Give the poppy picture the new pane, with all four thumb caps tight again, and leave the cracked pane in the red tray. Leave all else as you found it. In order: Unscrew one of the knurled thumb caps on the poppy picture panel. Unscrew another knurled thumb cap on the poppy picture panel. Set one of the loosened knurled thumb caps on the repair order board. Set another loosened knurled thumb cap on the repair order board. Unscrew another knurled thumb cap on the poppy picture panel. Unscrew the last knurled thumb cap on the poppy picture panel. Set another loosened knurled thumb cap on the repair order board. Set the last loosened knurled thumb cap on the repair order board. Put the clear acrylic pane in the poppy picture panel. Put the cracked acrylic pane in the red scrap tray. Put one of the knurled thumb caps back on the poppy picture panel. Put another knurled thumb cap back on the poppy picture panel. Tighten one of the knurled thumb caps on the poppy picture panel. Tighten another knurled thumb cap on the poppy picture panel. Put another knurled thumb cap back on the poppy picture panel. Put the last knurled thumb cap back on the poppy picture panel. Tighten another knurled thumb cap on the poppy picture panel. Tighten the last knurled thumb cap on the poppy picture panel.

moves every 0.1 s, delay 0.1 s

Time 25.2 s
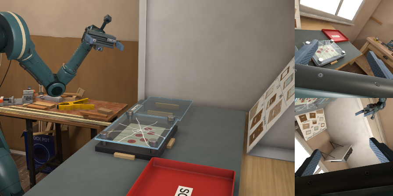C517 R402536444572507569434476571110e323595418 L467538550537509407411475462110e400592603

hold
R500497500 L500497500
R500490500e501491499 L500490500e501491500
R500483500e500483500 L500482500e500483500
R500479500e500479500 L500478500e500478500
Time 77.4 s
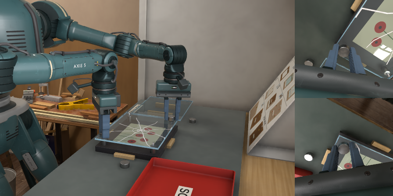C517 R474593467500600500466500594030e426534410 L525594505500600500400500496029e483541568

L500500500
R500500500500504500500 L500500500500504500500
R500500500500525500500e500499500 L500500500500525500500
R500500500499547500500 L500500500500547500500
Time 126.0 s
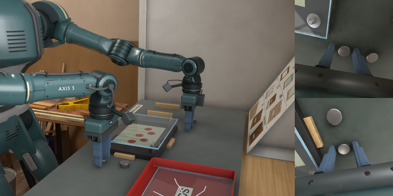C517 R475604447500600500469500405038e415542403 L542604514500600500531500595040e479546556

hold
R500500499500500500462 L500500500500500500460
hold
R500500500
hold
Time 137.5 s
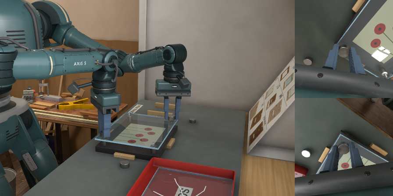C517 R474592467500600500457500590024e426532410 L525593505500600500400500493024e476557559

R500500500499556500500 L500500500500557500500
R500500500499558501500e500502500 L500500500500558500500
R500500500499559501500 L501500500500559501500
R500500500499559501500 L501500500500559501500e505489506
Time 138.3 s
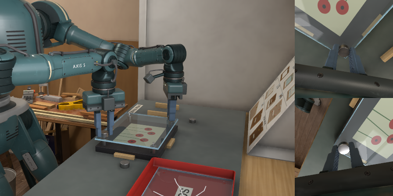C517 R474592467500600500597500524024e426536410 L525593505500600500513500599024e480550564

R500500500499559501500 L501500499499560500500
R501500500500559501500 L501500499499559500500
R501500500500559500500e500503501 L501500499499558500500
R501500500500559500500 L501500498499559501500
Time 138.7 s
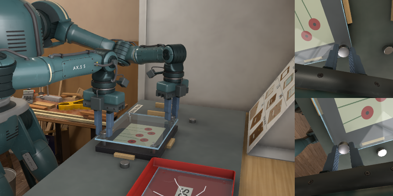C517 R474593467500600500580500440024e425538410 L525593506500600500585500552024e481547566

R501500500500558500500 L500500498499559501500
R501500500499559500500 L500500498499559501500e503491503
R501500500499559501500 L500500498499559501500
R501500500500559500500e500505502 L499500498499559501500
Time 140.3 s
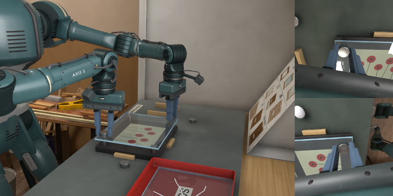C517 R474593467500600500401500514024e424547412 L525593505501600500451500413025e483541568

hold
hold
R500500500500496500500 L500500500500496500500
R500500500500475500500 L500500500500475500500
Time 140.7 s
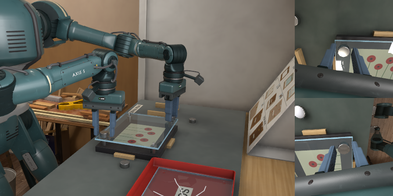C517 R474593467500600500401500513036e424547412 L525593505500600500451500413036e483541568

R500500500500453500500e502491498 L500500500500453500500e500501500
R500500499501443500500 L500500500501443499500
R500500499501441500500 L500500500501442499500
R500500500501442500500 L499500499500442500500
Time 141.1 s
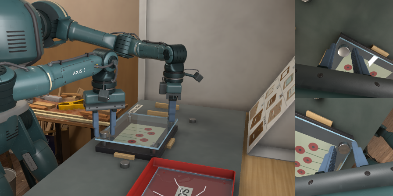C517 R474593467500600500415500448036e424544411 L525593505500600500518500402036e482542567

R500500500501441500500e502491499 L500500500500441500500
R500500500500441499500 L500500500501441500500
R501500500501441499500 L500500500501440500500
R500500500501442500500 L500500500500441499500e499504500
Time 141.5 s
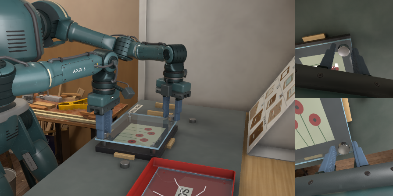C517 R474593467500600500487500401036e425541410 L525593505500600500588500452036e481545566

R500500500500441500500 L500500500500442499500
R500500501500441500500 L500500500500441500500
R500500501501441500500e502491499 L500501500500441500500
R500500500501441500500 L500500500501442500500
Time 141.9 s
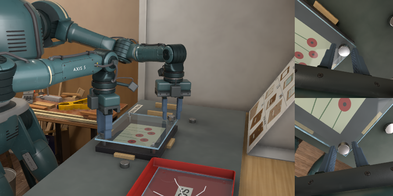C517 R474593467500600500569500427036e426538410 L525593505500600500593500538036e481547566

R500500499501441499500 L500500500501442500500
R500500500501442499500 L500500500500442499500e498505498
R500500500500442500500 L500500500500441499500
R500499500500441500500 L500500500500441500500
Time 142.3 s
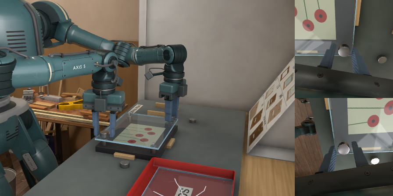C517 R474593467500600500600500507036e426536410 L525593505500600500530500595036e480550564

R500500500501441499500 L500501500500441500500
R500500500501441499500e501495500 L500500500501441500500
R500500500500441500500 L500500500501441500500
R500500500500441500500 L500500500500441499500e498506496
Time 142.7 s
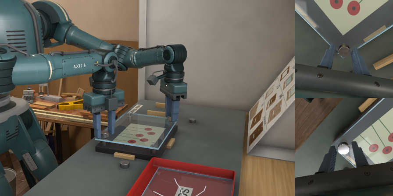C517 R474593467500600500566500575036e426534410 L525593505500600500455500589036e478553562

R500500500501441500500 L500500499500441499500
R500500500501440500500e500495499 L500500500500441499500
R500500500501445500500 L500500500500445500500
R500500500500466500500 L500500500500466500500
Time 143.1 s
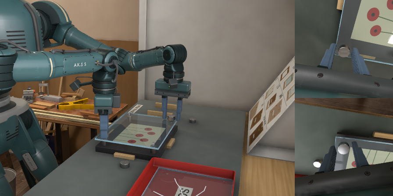C517 R474593467500600500473500596036e426532410 L525593505500600500401500511036e476556560

R500500500500488500500 L500500500501488500500
hold
hold
R500500500500500500464 L500500500500500500464
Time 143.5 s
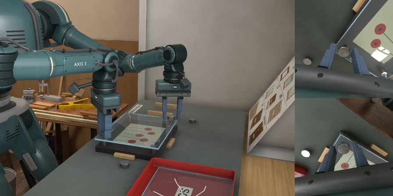C517 R474593467500600500455500589036e427532410 L525593505500600500400500490036e476557559

hold
hold
hold
R500500500500504500500 L500500500500504500500
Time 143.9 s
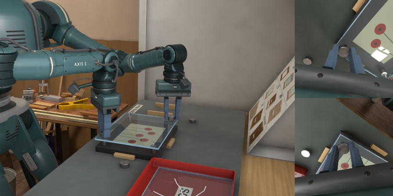C517 R474593467500600500455500589024e427532410 L525593505500600500400500490024e476557559

R500500500500525500500 L500500500500525500500
R500500500500547500500e499501499 L500500500499547500500
R500500500499557500500 L500500500499557500500
R500500500499558500500 L500500500500558500500
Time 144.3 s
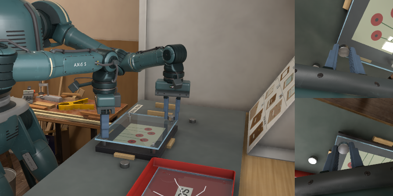C517 R474593467500600500490500599023e426532410 L525593505500600500404500527023e476556560

R500500500499559500500 L501500500500559501500e505490506
R500500500499559501500 L501500500500559501500
R500500500499559501500e500501500 L501500500500559501500
R500500500499559501500 L501500500500559501500
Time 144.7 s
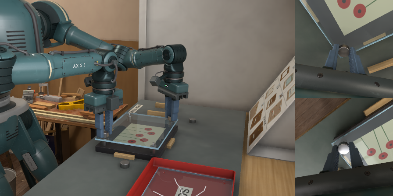C517 R474593467500600500578499563023e426535409 L525593505500600500470500595023e479551564

R500500500499559501500 L501500500500558500500
R500500500499559501500 L501500499499559500500
R500500500499559501500 L501500499499559500500e504491504
R501500500499559501500 L501500499499559500500
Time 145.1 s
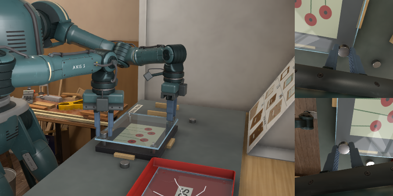C517 R474593467501600500598499480023e425537410 L525593505500600500554500584023e480548565

R501500500500559501500 L501500499499560501500
R501500500500559500500e500503501 L500500499499559501500
R501500500500559500500 L500500498499559501500
R501500500500559500500 L500500498499559501500
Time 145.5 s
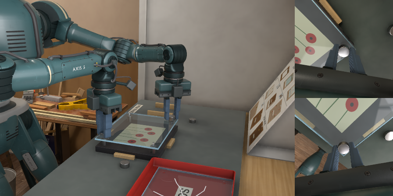C517 R474593467500600500547500412023e425539410 L525593505500600500599500511023e481546566

R501500500499560500500 L500500498499559501500
R501500500499560501500 L499500499499559501500
R501500500499559500500e500504501 L499500499500559501500e502492502
R501500499499559500500 L499500499500559501500
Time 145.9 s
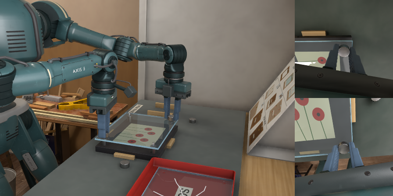C517 R474593467499600500460500408023e425542411 L525593505500600500571500430023e482543567

R501500499499559500500 L499500499500559501500
R501500499499559500500 L499500499500559501500
R501500499499559500500e499506502 L499500499500559501500
R501500499499555501500 L499500500500555501500
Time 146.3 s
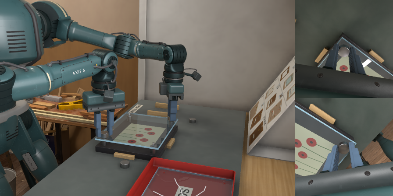C517 R474593467500600501404500472023e424545411 L525593505501600500491500400023e483541568

R501500499499535501500 L499500500500535501500
L499500500500512501500
hold
hold
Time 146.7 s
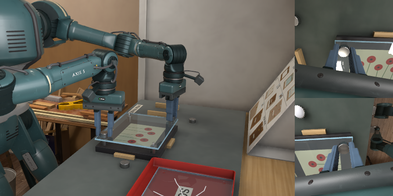C517 R474593467500600500401500514023e424547412 L525593505501600500451500413023e483540568

R500500499500500500512 L499500500500500501512
hold
hold
hold
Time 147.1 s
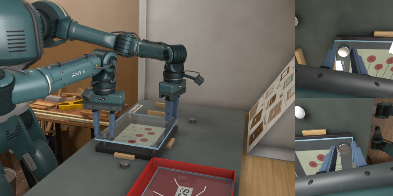C517 R474593467500600500401500514035e424547412 L525593505500600500450500413035e483540568

R500500500500496500500 L500500500500495500500
R500500500500475500500 L500500500500475500500
R500500500500453500500 L500500500500453499500e501500500
R500500500500443500500 L500500500501443499500
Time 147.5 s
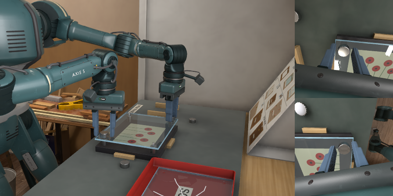C517 R474593467500600500401500488035e424545411 L525593505500600500474500403035e483541568

R500500500501442500500e502490498 L500500500501442500500
R500500500501441500500 L500501500500441500500
R500500500501441499500 L500500500500441499500
R500500500501441500500 L500500500501441499500
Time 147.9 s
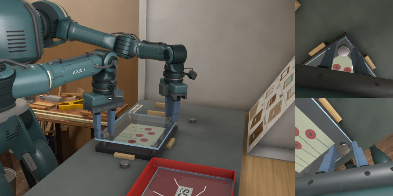C517 R474593467500600500445500416035e425542411 L525593505500600500558500419035e482543567

R500500500500441500500e502491499 L500500500500441500500
R500500500500441499500 L500500500500441500500
R500500500501441500500 L500500500501442500500
R500500500501441500500 L500500500501441500500
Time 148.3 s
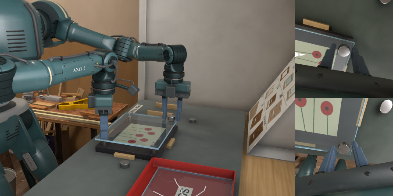C517 R474593467500600500530500405035e425539410 L525593505500600500600500493035e481546566

R500500500501441500500 L500501500500440499500
R500500500500441500500e502492499 L500500500500441499500e499505499
R500500500500441499500 L500500500500442500500
R501499500501441499500 L500500500500441500500
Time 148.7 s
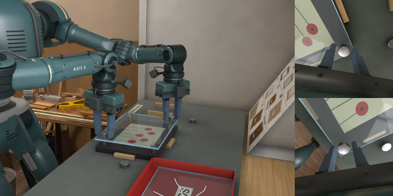C517 R474593467500600500593500464035e426536410 L525593505500600500568500573035e480548565

R500500500501442500500 L500500499501441500500
R500500500500441500500 L500499500501441500500
R500500500500441499500e501494500 L500500500500442499500
R500500501501441500500 L500500500500441499500
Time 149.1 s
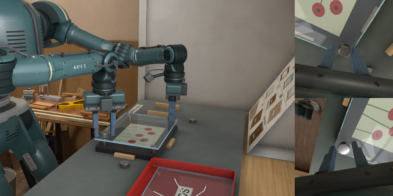C517 R474593467500600500587500549035e426535410 L525593505500600500486500599035e479552563

R500500500501441500500 L500500500500441499500e498506496
R500500500501441500500 L500501500501441500500
R500500500501441500500e501492499 L500500500500441500500
R500500500501441499500 L500500500500442499500
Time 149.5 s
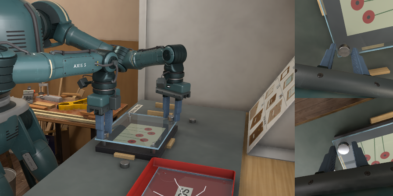C517 R474593467500600500516500599035e426532410 L525593505500600500414500551035e477555561

R500500500500446499500 L500500500501446499500
R500500500500466500500 L500500499500465500500
R500500500500487500500
L500500501
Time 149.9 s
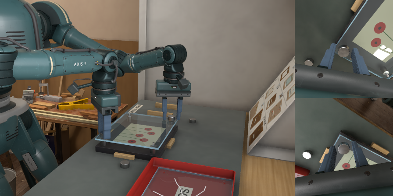C517 R474593467500600500455500589035e427532410 L525593505500600500400500490035e476557559

hold
R500500500500501500464 L500500500500500500464
hold
hold
